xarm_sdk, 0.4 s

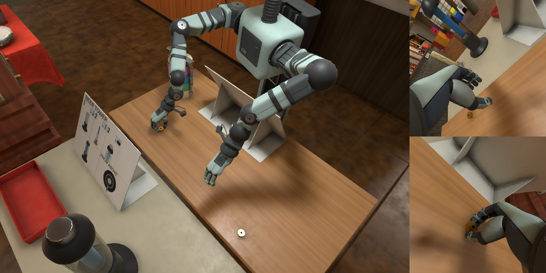R 578 -8 17, 0 0 -100, 100 -1 0, 20, tips 12 19 105, 20 52 106, 5 51 106, -8 34 55. L 518 399 144, 1 -1 -100, -94 -33 -1, 40, tips 13 -13 105, 18 -66 105, 4 -66 105, -11 -65 102. Base. Camera 797 819 979, -31 -55 -77, -89 46 2
right.set_servo_cartesian([577.9, -8.4, 17.1, -179.7, 0.1, 89.2])
right.set_gripper_position(211)
right.move_thumb(12.2, 19.1, 104.8)
right.move_index(20.0, 52.4, 105.9)
right.move_middle(5.5, 51.0, 105.9)
right.move_ring(-8.4, 33.8, 55.4)
left.set_servo_cartesian([517.7, 398.5, 144.0, -179.6, -1.0, -70.8])
left.set_gripper_position(422)
left.move_thumb(12.6, -12.9, 104.6)
left.move_index(18.1, -65.5, 105.2)
left.move_middle(3.7, -65.7, 105.2)
left.move_ring(-10.9, -65.5, 102.4)
base.move(0.0, 0.0, 0.0)

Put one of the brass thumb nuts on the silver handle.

right.set_servo_cartesian([577.4, -7.9, 22.1, -179.7, 0.1, 89.2])
right.set_gripper_position(30)
right.move_thumb(13.5, 32.4, 101.8)
right.move_index(19.2, 44.7, 103.8)
right.move_middle(4.5, 47.3, 103.6)
right.move_ring(-8.4, 33.8, 51.2)
left.set_servo_cartesian([517.7, 398.4, 144.0, -179.6, -1.0, -70.8])
left.move_thumb(12.5, -13.1, 104.6)
left.move_index(18.1, -65.2, 105.2)
left.move_middle(3.7, -65.7, 105.1)
left.move_ring(-10.9, -65.7, 102.4)
base.move(-0.1, -0.1, 0.0)
